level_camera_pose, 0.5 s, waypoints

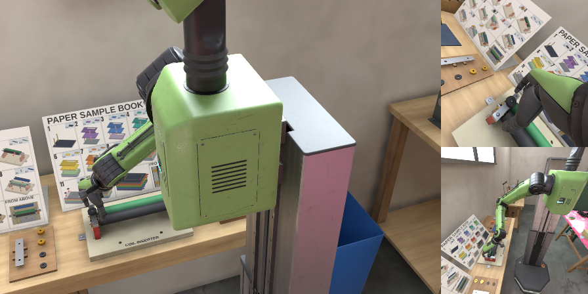R -375 956 1034, -2 100 -1, -68 0 73, 50, tips 14 0 123, 15 87 126, 7 43 73, -10 41 65. Base. Camera 1052, -1 58 81, 100 1 0
R406739509498600499432500573050t500500500i500500500m500500500r500500500 B500500500

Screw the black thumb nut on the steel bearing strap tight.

R413739505505600500421504561045t501506501r500499501
